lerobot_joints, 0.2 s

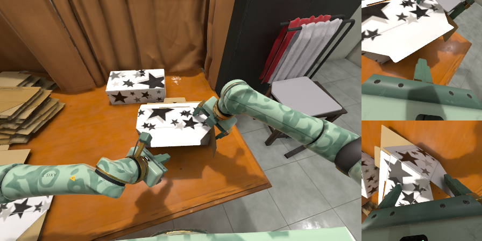R joints 51 35 -61 105 79 -94 133, 481 -119 147, 25 24 -94, -68 -64 -35, 110. L joints 50 42 -90 132 28 -70 72, 355 35 148, 50 -51 -70, -72 -69 -2, 0. Torso joints 365. Base. Head -3 53. Camera 130 -4 644, 60 -3 -80, -5 -100 0
{"right_j1.pos": 51.2, "right_j2.pos": 35.4, "right_j3.pos": -60.9, "right_j4.pos": 105.4, "right_j5.pos": 79.1, "right_j6.pos": -93.8, "right_j7.pos": 133.3, "right_grip.pos": 100, "left_j1.pos": 49.9, "left_j2.pos": 41.9, "left_j3.pos": -89.9, "left_j4.pos": 132.1, "left_j5.pos": 28.2, "left_j6.pos": -70.2, "left_j7.pos": 72.5, "left_grip.pos": 0, "t1.pos": 364.9, "forward.pos": 0.0, "left.pos": 0.0, "turn_left.pos": 0.0, "pan.pos": -2.9, "tilt.pos": 52.7}

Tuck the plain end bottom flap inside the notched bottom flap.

{"right_j1.pos": 48.9, "right_j2.pos": 36.1, "right_j3.pos": -59.4, "right_j4.pos": 105.5, "right_j5.pos": 78.3, "right_j6.pos": -90.0, "right_j7.pos": 133.8, "right_grip.pos": 100, "left_j1.pos": 54.7, "left_j2.pos": 43.5, "left_j3.pos": -91.1, "left_j4.pos": 133.0, "left_j5.pos": 34.7, "left_j6.pos": -66.2, "left_j7.pos": 66.0, "left_grip.pos": 0, "t1.pos": 364.6, "forward.pos": 0.1, "left.pos": 0.0, "turn_left.pos": 0.0, "pan.pos": -2.9, "tilt.pos": 52.7}
